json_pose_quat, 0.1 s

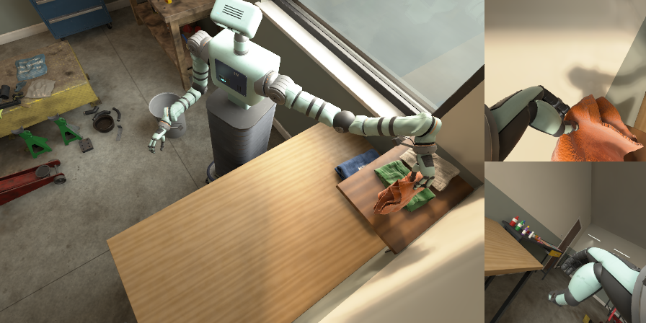R 485 -163 173, 57 26 -78, 81 0 59, 42, tips 13 12 105, 18 67 105, 4 67 105. L 122 867 537, 19 21 -96, -65 -71 -28, 6, tips 14 -25 105, 18 -51 108, 4 -38 98. Base. Camera 788 598 1342, -39 -28 -88, -61 79 3
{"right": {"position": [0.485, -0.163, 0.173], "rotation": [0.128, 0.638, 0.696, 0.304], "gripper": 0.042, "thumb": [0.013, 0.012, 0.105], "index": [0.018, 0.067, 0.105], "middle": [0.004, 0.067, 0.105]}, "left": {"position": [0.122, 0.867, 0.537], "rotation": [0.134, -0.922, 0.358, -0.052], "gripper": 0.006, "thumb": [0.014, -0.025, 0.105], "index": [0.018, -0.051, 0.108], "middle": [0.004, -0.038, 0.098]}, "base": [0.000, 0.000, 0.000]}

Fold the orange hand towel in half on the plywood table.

{"right": {"gripper": 0.043, "index": [0.017, 0.067, 0.105]}, "left": {"position": [0.117, 0.850, 0.529], "rotation": [0.110, -0.912, 0.391, -0.048], "gripper": 0.002, "thumb": [0.013, -0.029, 0.105], "index": [0.018, -0.053, 0.108], "middle": [0.004, -0.036, 0.097]}}
